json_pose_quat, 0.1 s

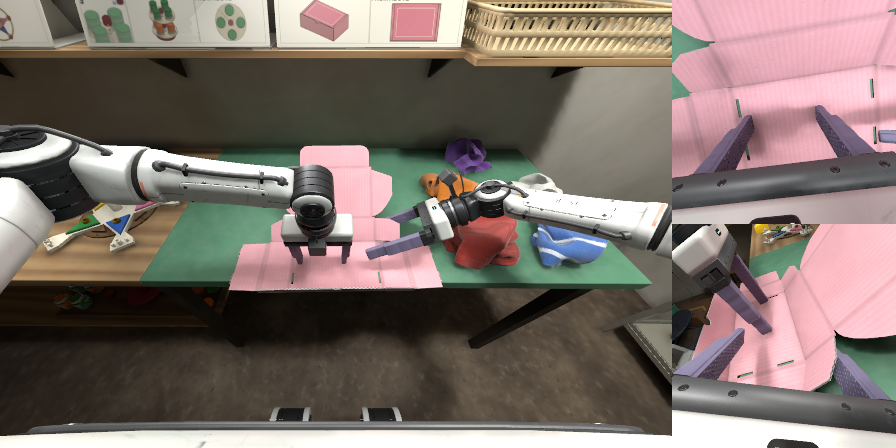R 485 -94 844, -1 86 -50, 90 -21 -38, 120. L 447 34 817, 20 0 -98, 1 -100 0, 96. Base. Head 0 49. Camera 146 0 1281, 66 0 -75, 0 -100 0
{"right": {"position": [0.485, -0.094, 0.844], "rotation": [0.423, -0.733, -0.463, -0.263], "gripper": 0.120}, "left": {"position": [0.447, 0.034, 0.817], "rotation": [0.000, -0.995, -0.005, -0.100], "gripper": 0.096}, "base": [0.000, 0.000, 0.000], "head": [-0.001, 0.848]}

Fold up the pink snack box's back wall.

{"right": {"position": [0.488, -0.094, 0.845], "rotation": [0.419, -0.726, -0.473, -0.270], "gripper": 0.080}, "left": {"position": [0.449, 0.034, 0.805], "rotation": [-0.001, -0.995, 0.000, -0.103]}}
